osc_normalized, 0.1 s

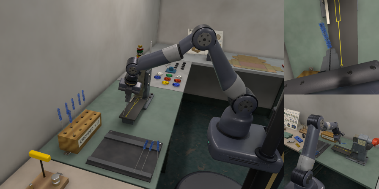R 628 17 110, 17 -21 -96, -98 -15 -14, 1. Base. Camera 330 963 660, 20 -87 -46, -96 -26 6

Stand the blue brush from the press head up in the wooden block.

[0.027, 0.078, 0.060, -0.074, -0.064, 0.056, 1.00, 0.000, 0.000, 0.000]
